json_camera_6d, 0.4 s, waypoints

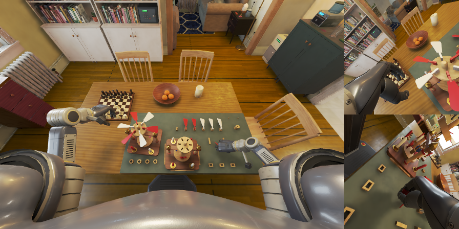R 336 243 792, 12 35 93, -99 -3 14, 0, tips 22 57 119, 18 68 129, 4 47 118, -10 43 55, -22 42 50. L -341 28 635, 0 53 85, -18 83 -52, 36, tips 15 -21 125, 24 -72 126, 6 -72 125, -10 -40 66, -21 -39 60. Base. Head 0 58. Camera 872, 0 -53 -85
{"right": {"position": [0.336, 0.243, 0.792], "rotation": [-0.075, 0.936, -0.345, -0.990, -0.028, 0.140], "gripper": 0.000, "thumb": [0.022, 0.057, 0.119], "index": [0.018, 0.068, 0.129], "middle": [0.004, 0.047, 0.118], "ring": [-0.010, 0.043, 0.055], "little": [-0.022, 0.042, 0.050]}, "left": {"position": [-0.341, 0.028, 0.635], "rotation": [0.984, 0.150, -0.096, -0.178, 0.834, -0.523], "gripper": 0.036, "thumb": [0.015, -0.021, 0.125], "index": [0.024, -0.072, 0.126], "middle": [0.006, -0.072, 0.125], "ring": [-0.010, -0.040, 0.066], "little": [-0.021, -0.039, 0.060]}, "base": [0.000, 0.000, 0.000], "head": [-0.001, 1.012]}

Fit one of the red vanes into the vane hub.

{"right": {"position": [0.330, 0.247, 0.800], "rotation": [-0.151, 0.928, -0.342, -0.979, -0.092, 0.181], "gripper": 0.000, "thumb": [0.023, 0.060, 0.118], "index": [0.018, 0.067, 0.129], "middle": [0.004, 0.047, 0.119], "ring": [-0.010, 0.043, 0.056], "little": [-0.021, 0.042, 0.050]}, "left": {"position": [-0.341, 0.028, 0.635], "rotation": [0.984, 0.149, -0.097, -0.178, 0.833, -0.523], "gripper": 0.036, "thumb": [0.015, -0.021, 0.125], "index": [0.024, -0.072, 0.126], "middle": [0.006, -0.072, 0.125], "ring": [-0.010, -0.040, 0.066], "little": [-0.022, -0.040, 0.059]}, "base": [0.000, 0.000, 0.000], "head": [-0.001, 1.012]}
